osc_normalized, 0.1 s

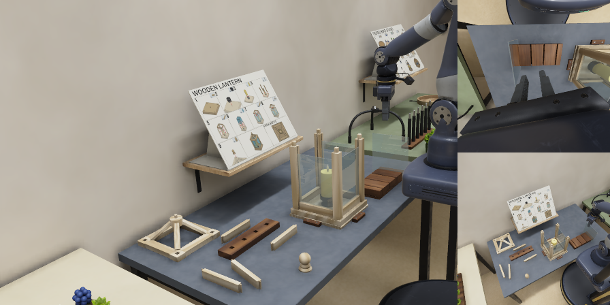R 312 -65 997, 0 1 -100, -27 96 1, 26. Base. Camera -384 1561 1462, 65 -70 -31, -75 -65 -9

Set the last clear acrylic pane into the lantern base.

[0.003, -0.116, -0.084, -0.005, -0.002, -0.120, 0.54, 0.000, 0.000, 0.000]
